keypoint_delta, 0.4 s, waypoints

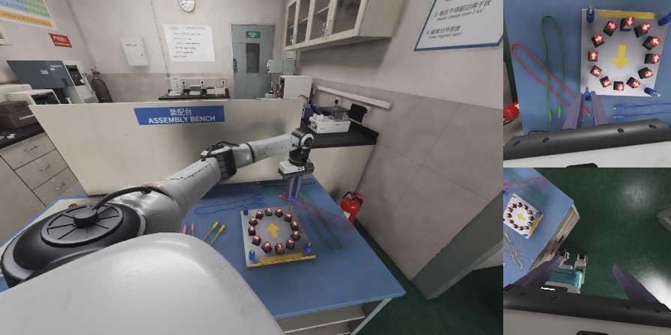R 311 50 -65, 0 100 0, 59 0 -81, 128. L 169 479 541, -1 100 0, -95 -1 -32, 18. Base. Head 54 32. Camera 574, 0 53 85, 100 0 0

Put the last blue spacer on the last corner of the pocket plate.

R500500501 L499509499517500505483500494 B500500500 E497500
